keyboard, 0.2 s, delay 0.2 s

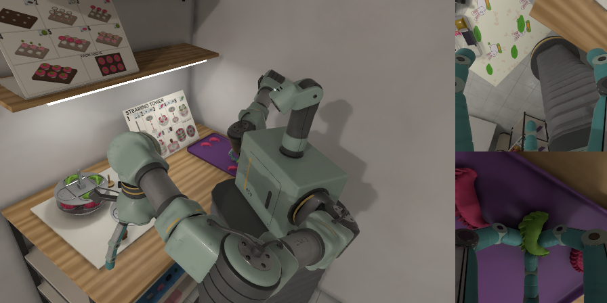R 180 894 1274, 0 100 0, -61 0 -80, 20, tips 0 -20 132, 14 8 131, -15 8 131. L -130 546 433, 0 100 0, -44 0 90, 142, tips 0 82 147, 71 -41 147, -71 -41 147. Base. Camera 1721, 7 55 83, 99 -13 0

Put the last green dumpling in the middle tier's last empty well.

R> a41 r16 s11 k1 q4 l1 x3 middle -1 1 1
